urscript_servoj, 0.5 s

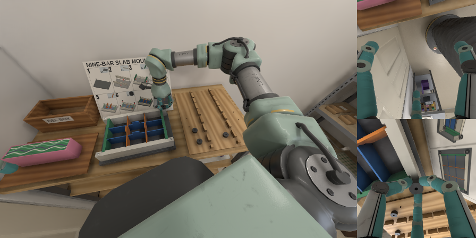R joints 98 34 -103 92 -113 97 -87, 538 -181 88, 0 0 -100, 42 -91 0, 20, tips 0 -17 146, 16 4 145, -15 13 146. L joints 130 65 -93 127 -105 133 -72, 315 303 299, 0 0 -100, 0 -100 0, 142, tips 0 82 147, 71 -41 147, -71 -41 147. Torso joints 358. Base. Head -28 50. Camera 95 -35 538, 56 -30 -77, -47 -88 0
servoj([1.7056, 0.5931, -1.8029, 1.6073, -1.9760, 1.6853, -1.5213]) # right
rq_move(219) # right
set_thumb([0.000, -0.017, 0.146]) # right
set_index([0.016, 0.004, 0.145]) # right
set_middle([-0.015, 0.013, 0.146]) # right
servoj([2.2622, 1.1298, -1.6199, 2.2197, -1.8352, 2.3262, -1.2646]) # left
rq_move(0) # left
set_thumb([0.000, 0.082, 0.147]) # left
set_index([0.071, -0.041, 0.147]) # left
set_middle([-0.071, -0.041, 0.147]) # left
set_torso([0.358])
set_base([0.000, 0.000, 0.0000])
set_head([-0.4935, 0.8762])

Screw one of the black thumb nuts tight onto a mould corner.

servoj([1.7315, 0.6111, -1.8036, 1.6391, -1.9664, 1.7045, -1.5317]) # right
rq_move(202) # right
set_thumb([0.000, -0.024, 0.146]) # right
set_index([0.021, 0.007, 0.146]) # right
set_middle([-0.019, 0.015, 0.146]) # right
set_base([0.000, 0.000, 0.0001])
